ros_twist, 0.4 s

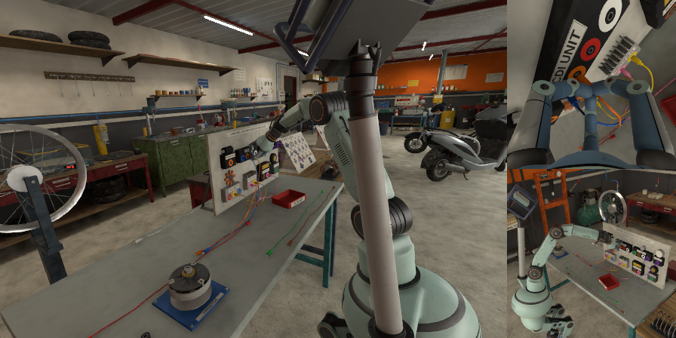R 630 -215 1046, 69 12 -71, -70 -11 -70, 1, tips 0 -7 130, 8 3 133, -9 3 133. Base. Camera -165 689 1333, 63 -72 -28, -76 -65 -5

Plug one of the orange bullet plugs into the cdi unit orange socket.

twist: {linear: {x: 0.025, y: 0.004, z: 0.001}, angular: {x: 0.00, y: 0.00, z: 0.00}}
gripper: {position: 0.001}
thumb: {thumb_x: 0.000, thumb_y: 0.000, thumb_z: 0.000}
index: {index_x: 0.000, index_y: 0.000, index_z: 0.000}
middle: {middle_x: 0.000, middle_y: 0.000, middle_z: 0.000}
cmd_vel: {linear: {x: -0.001, y: 0.000}, angular: {z: -0.002}}
